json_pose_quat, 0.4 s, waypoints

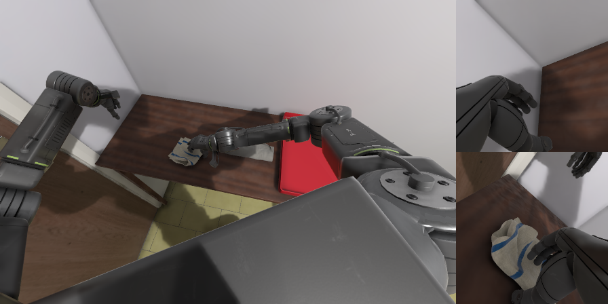R 488 -25 18, 14 15 -98, 68 70 21, 45, tips 12 10 104, 18 67 105, 3 67 105, -10 67 102, -23 69 92. L 669 208 173, 0 0 -100, -100 0 0, 43, tips 13 -11 105, 18 -67 105, 3 -67 105, -10 -67 102, -23 -69 92. Base. Camera 116 -23 631, 47 -17 -86, -34 -94 0
{"right": {"position": [0.488, -0.025, 0.018], "rotation": [0.036, 0.372, 0.923, 0.097], "gripper": 0.045, "thumb": [0.012, 0.010, 0.104], "index": [0.018, 0.067, 0.105], "middle": [0.003, 0.067, 0.105], "ring": [-0.010, 0.067, 0.102], "little": [-0.023, 0.069, 0.092]}, "left": {"position": [0.669, 0.208, 0.173], "rotation": [0.001, -0.706, 0.708, 0.001], "gripper": 0.043, "thumb": [0.013, -0.011, 0.105], "index": [0.018, -0.067, 0.105], "middle": [0.003, -0.067, 0.105], "ring": [-0.010, -0.067, 0.102], "little": [-0.023, -0.069, 0.092]}, "base": [0.000, 0.000, 0.000]}

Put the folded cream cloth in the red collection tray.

{"right": {"position": [0.491, -0.023, 0.014], "rotation": [0.037, 0.372, 0.922, 0.099], "gripper": 0.031, "thumb": [0.012, 0.016, 0.104], "index": [0.018, 0.059, 0.105], "middle": [0.003, 0.059, 0.105], "ring": [-0.010, 0.059, 0.102], "little": [-0.023, 0.063, 0.092]}, "left": {"position": [0.670, 0.208, 0.173], "thumb": [0.012, -0.011, 0.105], "index": [0.018, -0.066, 0.105], "middle": [0.004, -0.068, 0.105]}}
